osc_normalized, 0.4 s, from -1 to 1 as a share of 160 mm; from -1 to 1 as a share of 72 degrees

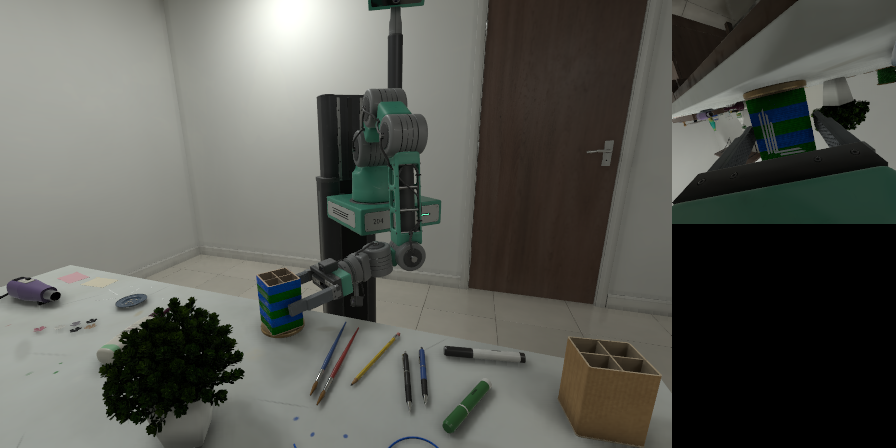R 370 -388 64, 17 -98 -12, 98 17 0, 97. Camera 1009 -512 392, -90 35 -25, 37 93 -4

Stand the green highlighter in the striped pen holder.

[-0.011, 0.053, 0.099, 0.000, 0.000, 0.000, -0.82]
